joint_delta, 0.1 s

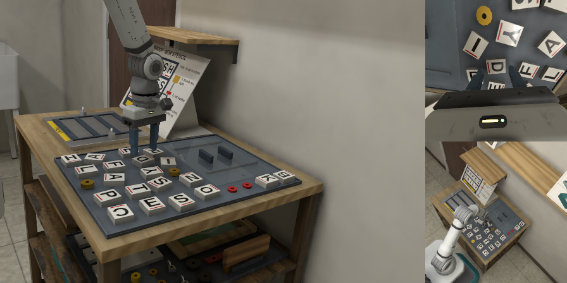R joints -9 38 114 0 28 87, 537 80 53, 0 0 -100, -98 -21 0, 56. Torso joints 546. Base. Camera 72 -747 434, 61 71 -35, 78 -62 9

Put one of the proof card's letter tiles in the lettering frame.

R499519500500481501500 B500500500
